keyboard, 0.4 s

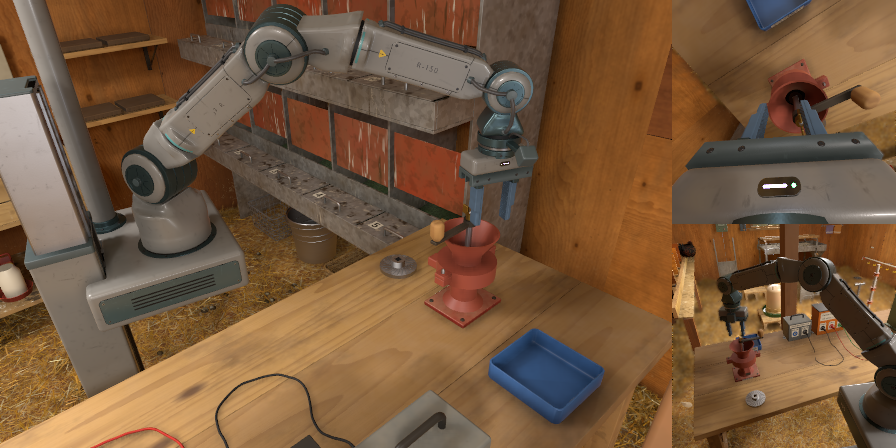R 249 424 745, 0 100 0, -97 0 -26, 47. Base. Camera 638, -3 50 87, 100 6 0

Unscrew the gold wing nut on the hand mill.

> d12 w30 e7 x1
